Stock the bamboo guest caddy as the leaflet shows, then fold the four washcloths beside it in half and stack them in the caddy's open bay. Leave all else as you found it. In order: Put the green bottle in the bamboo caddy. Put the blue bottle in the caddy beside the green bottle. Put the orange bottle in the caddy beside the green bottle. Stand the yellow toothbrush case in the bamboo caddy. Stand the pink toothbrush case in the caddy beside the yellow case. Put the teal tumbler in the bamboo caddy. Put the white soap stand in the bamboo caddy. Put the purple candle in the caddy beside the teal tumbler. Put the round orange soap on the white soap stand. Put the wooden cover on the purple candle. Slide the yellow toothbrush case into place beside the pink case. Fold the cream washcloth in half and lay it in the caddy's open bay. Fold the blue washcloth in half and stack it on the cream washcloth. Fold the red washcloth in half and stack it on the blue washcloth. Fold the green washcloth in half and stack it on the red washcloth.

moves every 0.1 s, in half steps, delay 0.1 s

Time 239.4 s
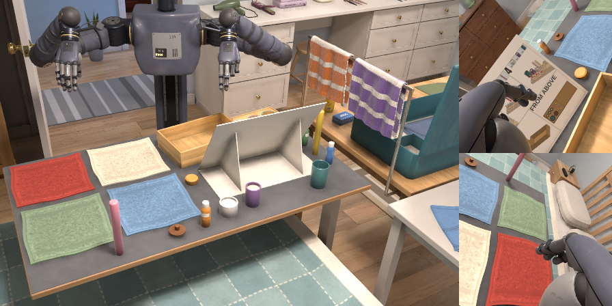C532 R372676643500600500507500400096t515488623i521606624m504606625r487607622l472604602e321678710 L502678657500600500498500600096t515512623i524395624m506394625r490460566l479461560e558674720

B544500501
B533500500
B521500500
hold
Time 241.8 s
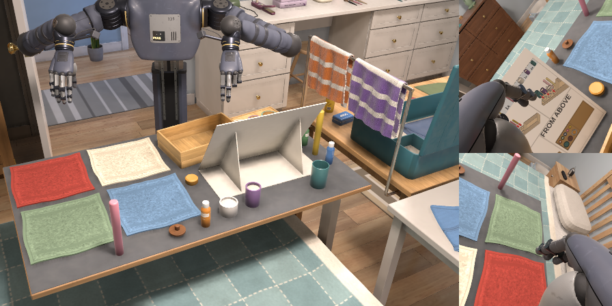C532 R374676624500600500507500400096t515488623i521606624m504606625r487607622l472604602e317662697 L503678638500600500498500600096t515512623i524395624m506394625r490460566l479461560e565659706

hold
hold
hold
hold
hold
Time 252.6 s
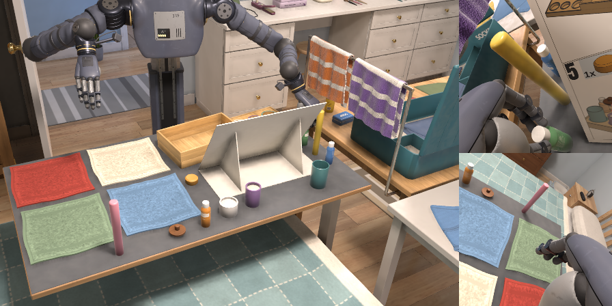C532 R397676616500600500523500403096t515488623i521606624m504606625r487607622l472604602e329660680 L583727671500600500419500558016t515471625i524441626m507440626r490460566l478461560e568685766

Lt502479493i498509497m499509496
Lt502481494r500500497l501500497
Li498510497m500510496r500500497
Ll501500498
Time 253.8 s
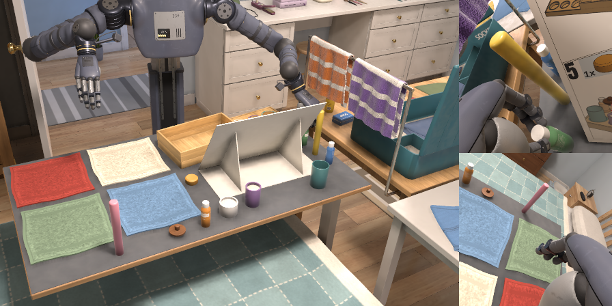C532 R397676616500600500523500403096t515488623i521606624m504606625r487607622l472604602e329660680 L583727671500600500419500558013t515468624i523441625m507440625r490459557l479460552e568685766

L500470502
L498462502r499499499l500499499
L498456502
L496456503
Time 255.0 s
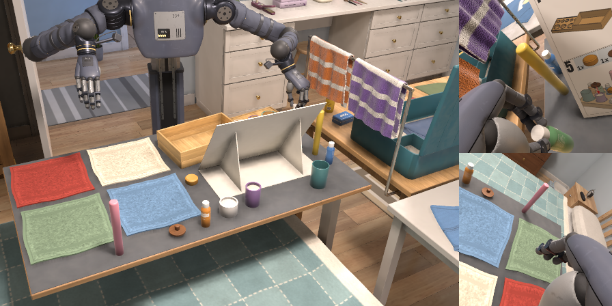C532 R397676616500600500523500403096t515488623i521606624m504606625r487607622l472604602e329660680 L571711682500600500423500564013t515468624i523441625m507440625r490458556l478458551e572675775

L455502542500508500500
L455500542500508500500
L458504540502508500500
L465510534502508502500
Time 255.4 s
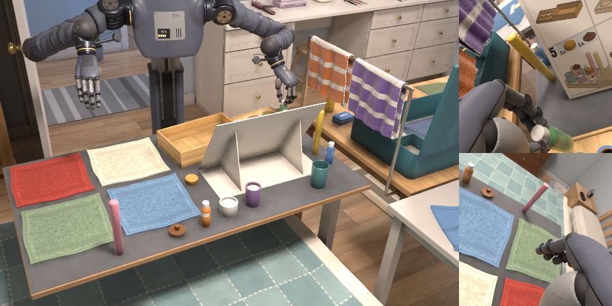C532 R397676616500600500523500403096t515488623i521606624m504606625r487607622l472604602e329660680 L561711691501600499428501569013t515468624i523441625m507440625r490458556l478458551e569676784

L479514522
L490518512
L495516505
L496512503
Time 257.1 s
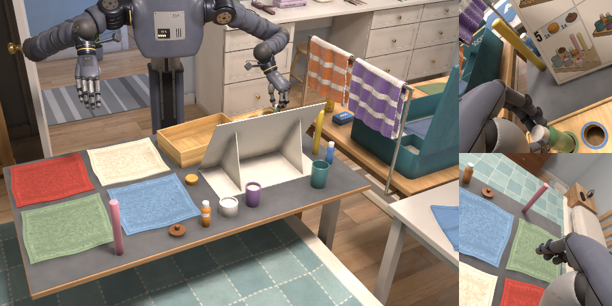C532 R397676616500600500523500403096t515488623i521606624m504606625r487607622l472604602e329660680 L557720696503600500430502571013t515468624i523441625m507440625r490458556l478458551e564680791

L500510500
L500506500
L500504500
hold
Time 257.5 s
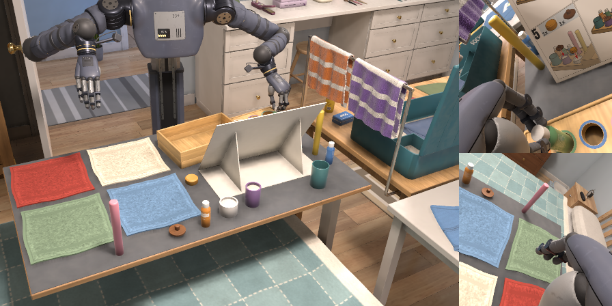C532 R397676616500600500523500403096t515488623i521606624m504606625r487607622l472604602e329660680 L557722696503600500430502571013t515468624i523441625m507440625r490458556l478458551e564680791

hold
L500500500
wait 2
L500502500
L500504500
L500508500
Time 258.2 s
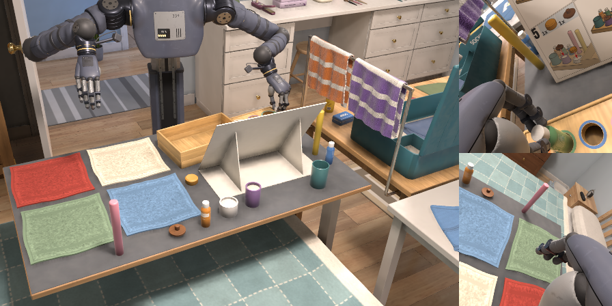C532 R397676616500600500523500403096t515488623i521606624m504606625r487607622l472604602e329660680 L557722696503600500430502571013t515468624i523441625m507440625r490458556l478458551e564681791

L500510500
L500510500
L500510500
L500508500
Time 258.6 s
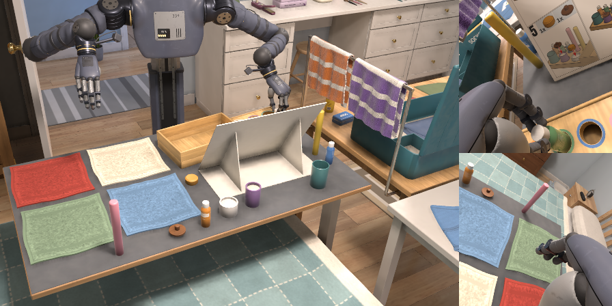C532 R397676616500600500523500403096t515488623i521606624m504606625r487607622l472604602e329660680 L557724696503600500430502571013t515468624i523441625m507440625r490458556l478458551e563681791

L500506500
hold
hold
Lt501486496i499507498m499508497r500499500
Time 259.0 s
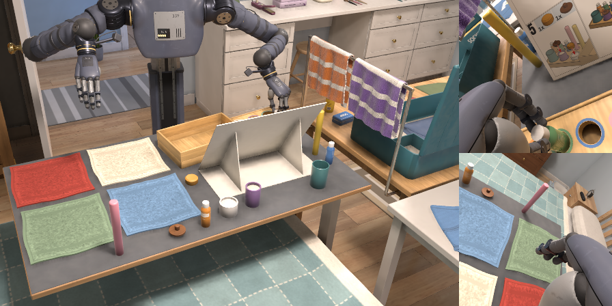C532 R397676616500600500523500403096t515488623i521606624m504606625r487607622l472604602e329660680 L557726696503600499430503571014t515469624i524441625m506440625r490457556l478458551e563682791

Lt500495499i500502499m500503499
Lt500501500i500499500m500499500r500501500
Lt500502500i500498500m500498500r500501500
Lt500503500i499497500m500497500
Lt500504500i500496500m500496500
Lt500510500i500487500m500487500r500500503l501502504
Lt500507500i500489500m500489500r500501504l500501503
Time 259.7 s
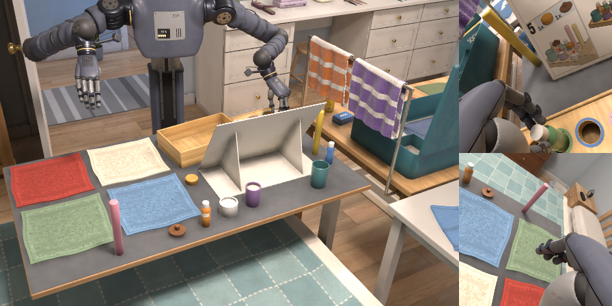C532 R397676616500600500523500403096t515488623i521606624m504606625r487607622l472604602e329660680 L557726696503600500430502571022t515473624i523437625m507436625r490458556l478458551e563682791

Lt500505500i500492500m500493500r500501508l501502506
Ll500501503
Ll500500503
Lr500500502l500500502
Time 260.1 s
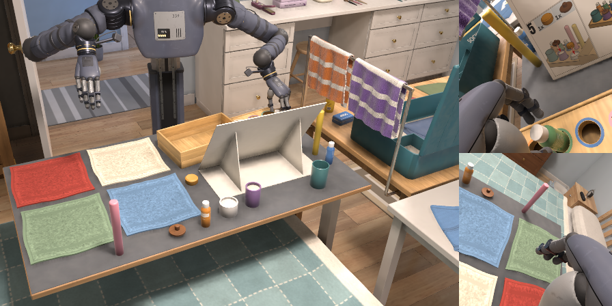C532 R397676616500600500523500403096t515488623i521606624m504606625r487607622l472604602e329660680 L557726696503600500430502571038t515479624i524427625m507427625r490460564l478461557e563682791

hold
Lr500500501
Ll501500501
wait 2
L500490500
L500480500
L498472502
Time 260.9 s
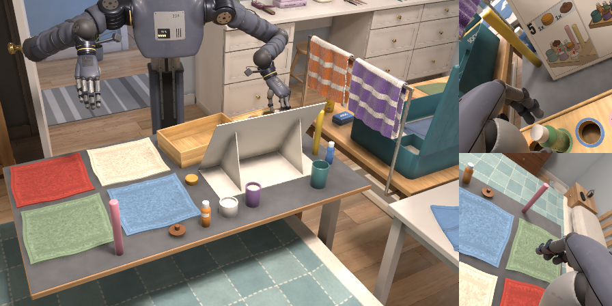C532 R397676616500600500523500403096t515488623i521606624m504606625r487607622l472604602e329660680 L557725696503600500430502571038t515480624i524427625m507427625r490460566l479460559e563682791

L500464500
L503460495
L506456489e520482484
L516450475500504502500e526474473
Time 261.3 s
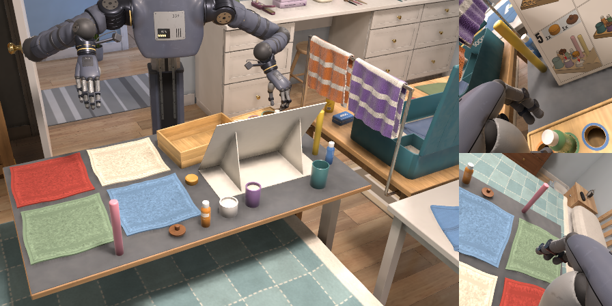C532 R397676616500600500523500403096t515488623i521606624m504606625r487607622l472604602e329660680 L557718695503600499430503571038t515480624i524427625m507427625r490460566l479460559e565680790

L526444461500508502500e532464462
L530442452500508502500
L532442450500508502500
L534446447500508502500
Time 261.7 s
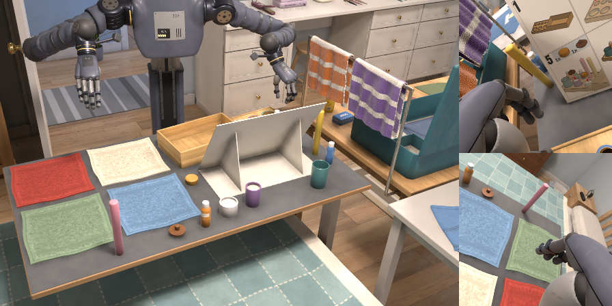C532 R397676616500600500523500403096t515488623i521606624m504606625r487607622l472604602e329660680 L562706688502600500433501574038t515480624i524427625m507427625r490460566l479460559e571672782

L535452447500508502500
L543462446498508502500
L547472443498508502500
L545480445500508500500
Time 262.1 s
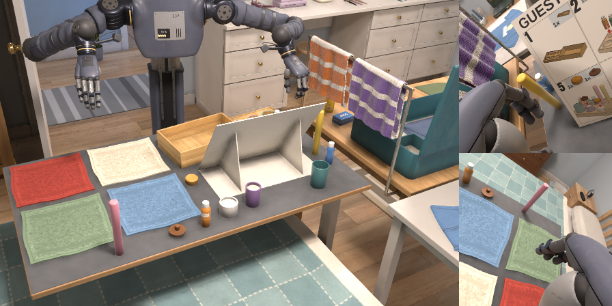C532 R397676616500600500523500403096t515488623i521606624m504606625r487607622l472604602e329660680 L570695676500600500438500578038t515480624i524427625m507427625r490460566l479460559e577662772

L538484453498508498500
L528488465498506500500
L520492476500504500500
L510494488
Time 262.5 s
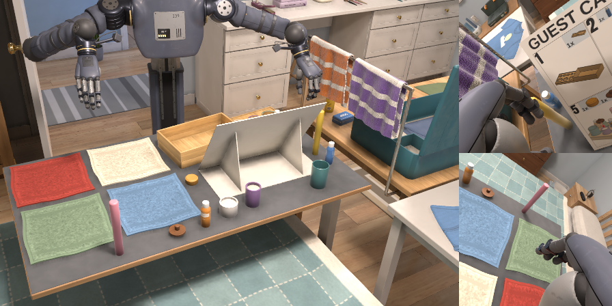C532 R397676615500600500523500403096t515488623i521606624m504606625r487607622l472604602e329660680 L579692666500600500442500582038t515480624i524427625m507427625r490460566l479460559e577666763

hold
L500500500
hold
hold
Le490530492
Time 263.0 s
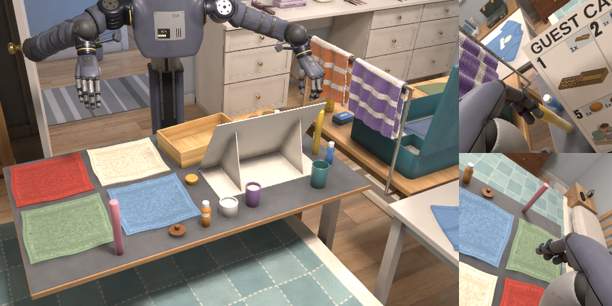C532 R397676616500600500523500403096t515488623i521606624m504606625r487607622l472604602e329660680 L580691664500600500443500582038t515480624i524427625m507427625r490460566l479460559e576667761

Le478558479
Le469572473
Le464572466
L500500500e459568462
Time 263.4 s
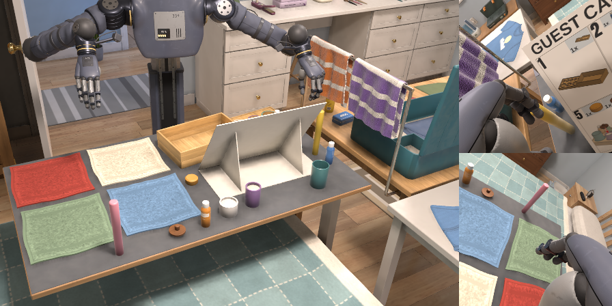C532 R397676616500600500523500403096t515488623i521606624m504606625r487607622l472604602e329660680 L580691664500600500443500582038t515480624i524427625m507427625r490460566l479460559e572677757

L500498500500500498500e456562459
Le454558455
Le451552452
Le449546450
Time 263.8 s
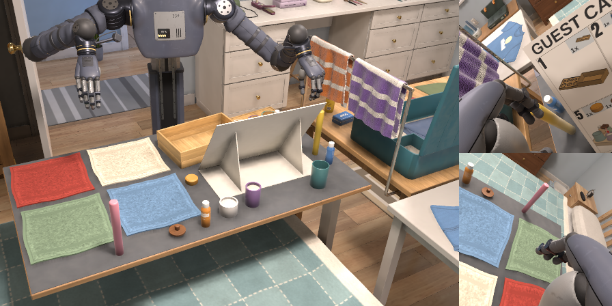C532 R397676616500600500523500403096t515488623i521606624m504606625r487607622l472604602e329661680 L580691664500600499443501582038t515480624i524427625m507427625r490460566l479460559e563691748

Le453536453
hold
L500500500
hold
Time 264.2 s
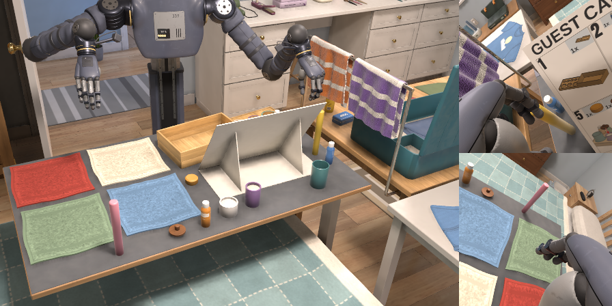C532 R397676615500600500523500403096t515488623i521606624m504606625r487607622l472604602e329661680 L580691664500600500443501582038t515480624i524427625m507427625r490460566l479460559e554699740

hold
hold
L505500493
L512502486500502500500
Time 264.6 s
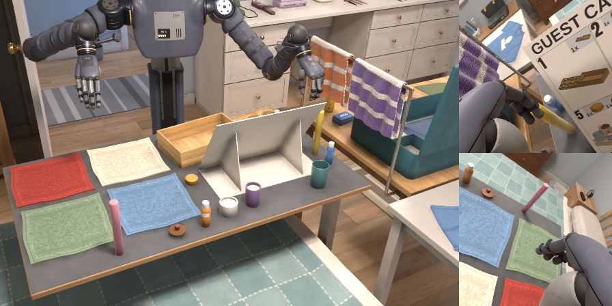C532 R397676616500600500523500403096t515488623i521606624m504606625r487607622l472604602e329660680 L580691664500600500443501582038t515480624i524427625m507427625r490460566l479460559e554699740

L521502478
L527500471500504502500
L531500466
L529502469500504500500
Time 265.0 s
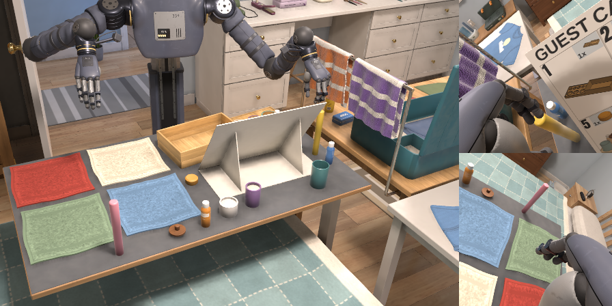C532 R397676616500600500523500403096t515488623i521606624m504606625r487607622l472604602e329660680 L585691659499600500445499583038t515480624i524427625m507427625r490460566l479460559e555696737

L522502476
L514500485
L505500495
hold
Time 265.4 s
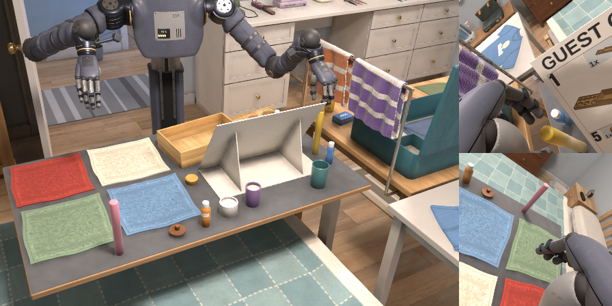C532 R397676616500600500523500403096t515488623i521606624m504606625r487607622l472604602e329661680 L589692654499600501446499584038t515480624i524427625m507427625r490460566l479460559e556693733

hold
L505500493502502500500
L513500483504504501500
L520502476505504503500
L523504472507506505500
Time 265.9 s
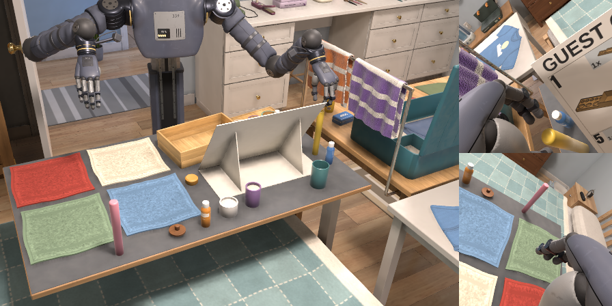C532 R397676616500600500523500403096t515488623i521606624m504606625r487607622l472604602e329660680 L591692652499600502447498585038t515480624i524427625m507427625r490460566l479460559e557691731

L527502467509508507500
L528502463511508506500
L528502463511506504500
L528504463509506505500
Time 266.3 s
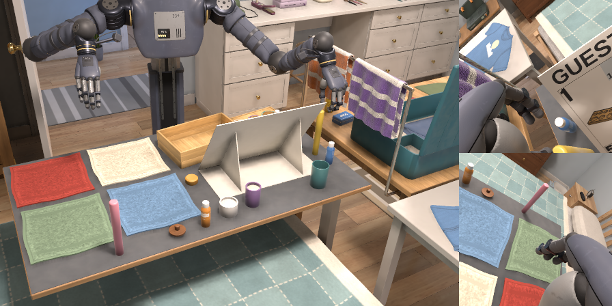C532 R397676616500600500523500403096t515488623i521606624m504606625r487607622l472604602e329660680 L596693645495599510452489587038t515480624i524427625m507427625r490460566l479460559e559683723

L527508467507508505500
L524512474507506503500
L515524483504504501500
L505536493
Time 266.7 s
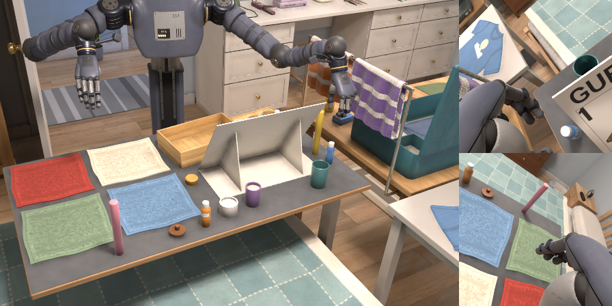C532 R397676616500600500523500403096t515488623i521606624m504606625r487607622l472604602e329660680 L602695638491598517457481588038t515480624i524427625m507427625r490460566l479460559e559673714

L500544498
L500546500
L500546502
L500546502
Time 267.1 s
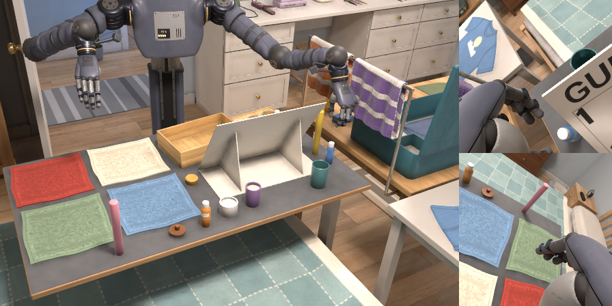C532 R397676616500600500523500403096t515488623i521606624m504606625r487607622l472604602e329660680 L603704637492598517458481589038t515480624i524427625m507427625r490460566l479460559e558676714

L500542500
L500534500
L500526500
L500518500
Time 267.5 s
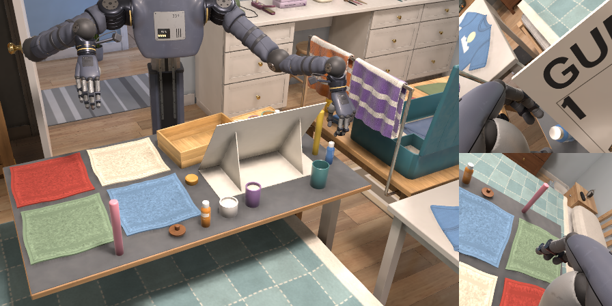C532 R397676616500600500523500403096t515488623i521606624m504606625r487607622l472604602e329660680 L603713637492598517458481589038t515480624i524427625m507427625r490460566l479460559e556679716

hold
hold
hold
L500506500
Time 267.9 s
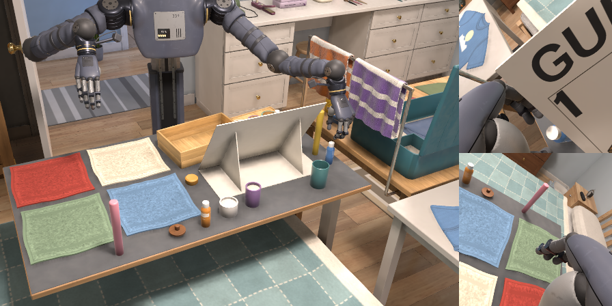C532 R397676616500600500523500403096t515488623i521606624m504606625r487607622l472604602e329660680 L603715637492598517458481589038t515480624i524427625m507427625r490460566l479460559e556680716

L500512500
L498520500
L498526500
L500530500
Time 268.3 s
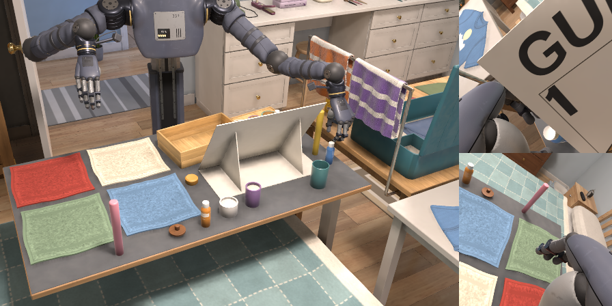C532 R397676616500600500523500403096t515488623i521606624m504606625r487607622l472604602e329660680 L603718637492598517458481589038t515480624i524427625m507427625r490460566l479460559e556681716

L500528498
L500528500
L500528500
L500520500
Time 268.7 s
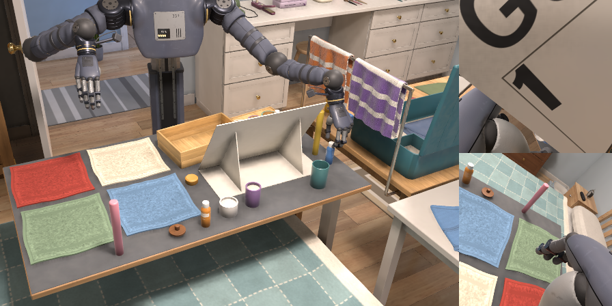C532 R397676616500600500523500403096t515488623i521606624m504606625r487607622l472604602e329660680 L603725637492598517458481589038t515480624i524427625m507427625r490460566l479460559e555683716

L500512500
L500506500
hold
hold
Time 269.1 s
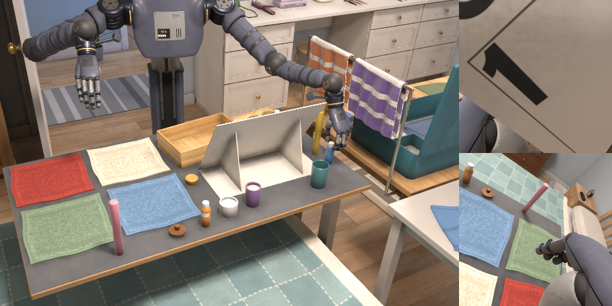C532 R397676616500600500523500403096t515488623i521606624m504606625r487607622l472604602e329660680 L603728637492598517458481589038t515480624i524427625m507427625r490460566l479460559e554683716

Lt500496500i500504500m500505500
Lt500495500i500505500
Li500505500m500505500
Lt500496500i500505500m500506500
Lt500496500i500505500m500505500
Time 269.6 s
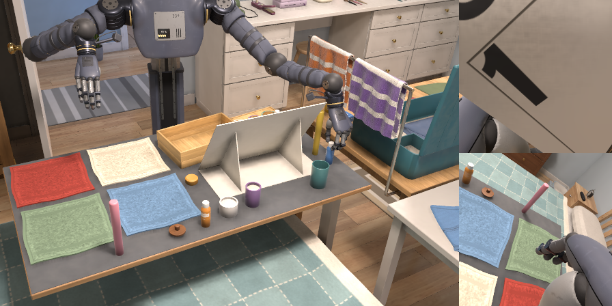C532 R397676616500600500523500403096t515488623i521606624m504606625r487607622l472604602e329660680 L603727637492598517458481589028t515475624i524432625m507432625r490460566l479460559e554683716

Lt500496500i500505500m500506500
Lt500496500i500505500m500506500
Lt500496500i500505500m500506500
Lt500501500i500505500m500501500
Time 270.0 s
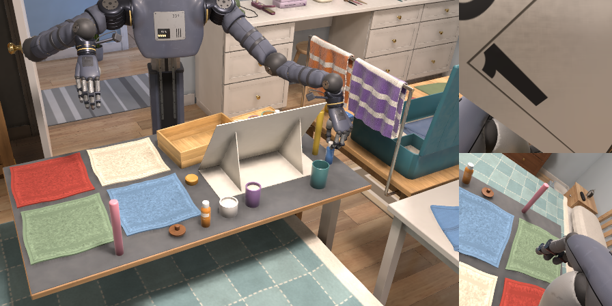C532 R397676616500600500523500403096t515488623i521606624m504606625r487607622l472604602e329660680 L603727637492598517458481589018t515471624i524438626m507439626r490460566l479460559e554683716

Li500506500
Li500506500
Lt500492498i500502499m500505498
Lt501485496i499503498m499507497r500500497l500500498
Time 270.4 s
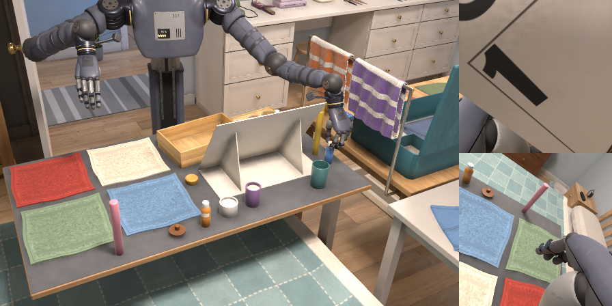C532 R397676616500600500523500403096t515488623i521606624m504606625r487607622l472604602e329660680 L603727637492598517458481589018t515474625i524443626m507439626r490460566l479460559e554683716

Lt501485497
Lt502485496i498505497m499507497r500500497l501500497
Li499506497m500508497r500500497
Li499507498l501499498
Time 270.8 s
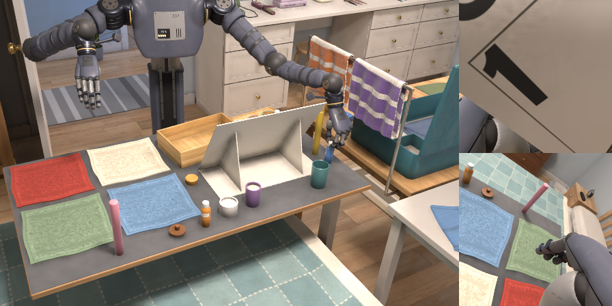C532 R397676616500600500523500403096t515488623i521606624m504606625r487607622l472604602e329660680 L603727637492598517458481589014t515470624i523441625m506440625r490460563l479460556e554683716

Lt501487496r500500497l500500498
Ll500500498
Lr500499497l500500498
hold
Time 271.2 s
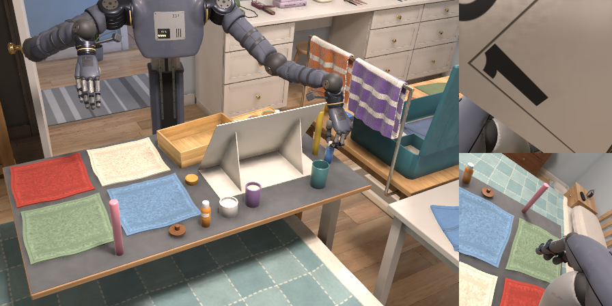C532 R397676616500600500523500403096t515488623i521606624m504606625r487607622l472604602e329660680 L603727637492598517458481589014t516470624i524442625m506441625r490460559l479460554e554683716

Lt500486496r500499497l500499498
hold
hold
L500490502r500499499l500499499
L500478502
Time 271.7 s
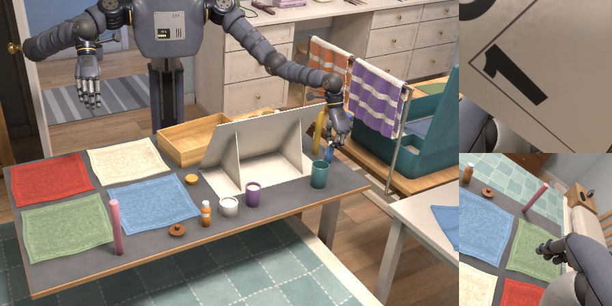C532 R397676616500600500523500403096t515488623i521606624m504606625r487607622l472604602e329660680 L603727637492598517458481589014t516470624i524442625m506441625r490459557l478459552e554683716

L500464500
L500454500
L500448500
L500446500
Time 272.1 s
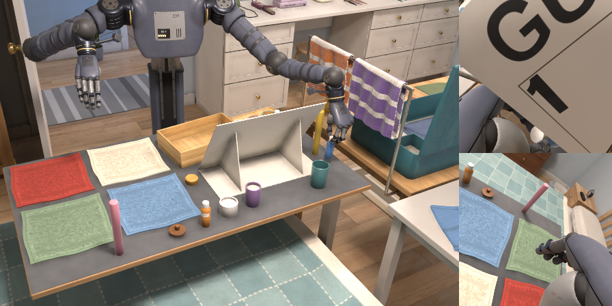C532 R397676616500600500523500403096t515488623i521606624m504606625r487607622l472604602e329660680 L603720637492598517458481589014t515470624i524442625m506440626r490458556l478458551e555682716

L500446500
L500446500
L500444500
L500446500
